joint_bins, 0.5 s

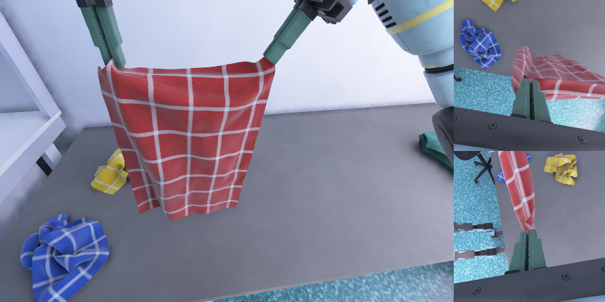R joints 122 23 -40 75 101 -111 -30, 544 -115 1197, -1 56 -83, 100 3 1, 2. L joints 149 18 -84 65 110 -115 54, 541 127 1197, 1 1 -100, 2 -100 -1, 2. Torso joints 372. Base. Head -6 40. Camera 211 -8 1283, 76 -7 -65, -10 -100 0

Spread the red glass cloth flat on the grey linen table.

128 127 130 126 127 126 129 9 129 128 128 127 128 128 128 3 127 128 128 128 128 128
